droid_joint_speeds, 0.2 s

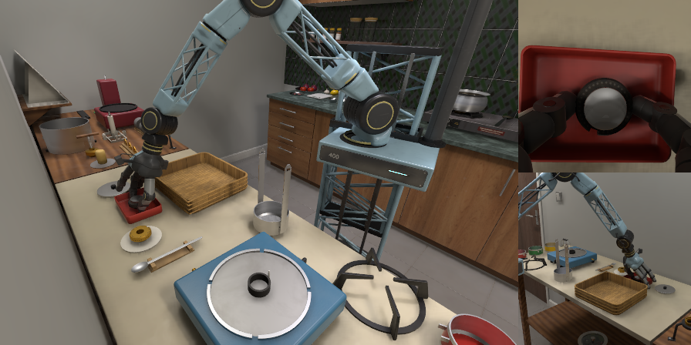R joints 46 46 -2 99 37 18 24, 634 -546 30, 37 -15 -92, -25 -97 5, 51, tips 0 -39 175, 30 95 176, 0 36 178, -30 95 176. Torso joints 504. Camera 1006 203 534, -73 -50 -47, -58 82 3

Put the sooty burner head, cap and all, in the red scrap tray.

[-0.01, 0.00, 0.00, 0.00, 0.00, 0.00, 0.00, 0.75, 0.000, -0.065, 0.010, 0.000, 0.005, 0.000, 0.000, 0.091, 0.030, 0.000, 0.000, 0.000, -0.001]
